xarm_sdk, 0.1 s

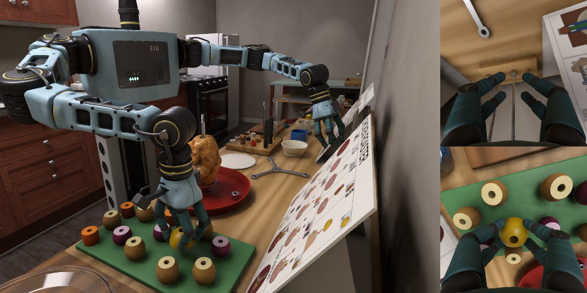R 572 -217 857, 0 -1 -100, -100 -7 0, 25, tips 19 -20 131, 19 22 131, -19 25 131, -19 -23 131. L 631 358 922, 40 -1 -91, 2 100 -1, 25, tips 18 21 131, 19 -21 131, -19 -21 131, -19 21 131. Base. Camera 929 -463 1197, -66 67 -34, 71 70 -2
right.set_servo_cartesian([572.3, -217.3, 856.8, -179.9, -0.3, -86.1])
right.set_gripper_position(193)
right.move_thumb(19.1, -20.1, 130.7)
right.move_index(18.6, 21.5, 130.9)
right.move_middle(-18.6, 25.2, 130.8)
right.move_ring(-18.6, -23.5, 130.8)
left.set_servo_cartesian([630.9, 357.9, 921.6, -179.6, 23.8, 178.9])
left.set_gripper_position(193)
left.move_thumb(18.3, 21.0, 130.9)
left.move_index(18.6, -20.7, 130.8)
left.move_middle(-18.6, -20.8, 130.8)
left.move_ring(-18.6, 20.6, 130.8)
base.move(0.0, 0.0, 0.0)

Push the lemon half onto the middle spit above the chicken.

right.set_servo_cartesian([549.8, -186.0, 915.0, -180.0, -0.3, -86.1])
right.set_gripper_position(77)
right.move_thumb(18.7, -14.5, 128.7)
right.move_index(18.6, 9.5, 126.9)
right.move_middle(-18.6, 12.7, 127.8)
right.move_ring(-18.6, -11.5, 127.3)
left.set_servo_cartesian([630.6, 358.1, 921.8, -179.6, 23.9, 178.9])
left.set_gripper_position(194)
left.move_thumb(18.3, 20.6, 131.0)
left.move_index(18.6, -21.0, 130.9)
left.move_middle(-18.6, -21.1, 130.7)
left.move_ring(-18.6, 20.9, 130.9)
